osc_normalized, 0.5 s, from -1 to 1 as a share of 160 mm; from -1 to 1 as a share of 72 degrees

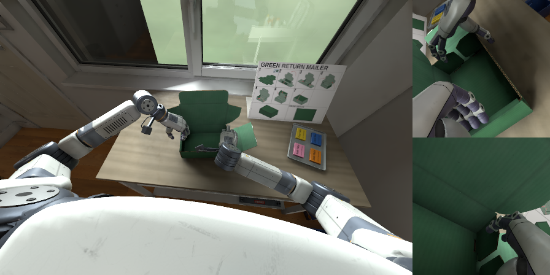R 462 -13 788, 20 0 -98, 98 -2 20, 96, tips 15 -19 118, 21 117 116, 6 134 108, -13 120 114, -28 116 93. L 444 204 831, -2 13 -99, -20 97 13, 28, tips 15 -24 124, 21 -66 124, 4 -67 124, -12 -71 122, -28 -73 110. Base. Head 10 57. Camera 112 9 1377, 54 10 -84, 17 -99 0

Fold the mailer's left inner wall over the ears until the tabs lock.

[0.000, 0.000, 0.000, 0.000, 0.000, 0.000, -1.00, -0.001, 0.028, 0.015, 0.000, -0.011, 0.006, -0.004, -0.010, 0.006, 0.000, -0.013, 0.010, 0.000, -0.008, 0.008, 0.005, -0.041, 0.202, 0.001, -0.003, 0.001, 0.20, 0.000, 0.000, 0.000, -0.001, -0.016, 0.003, 0.003, -0.002, -0.001, 0.000, 0.000, 0.000, 0.000, 0.000, 0.000, 0.000, 0.000, 0.000, 0.000, 0.000]
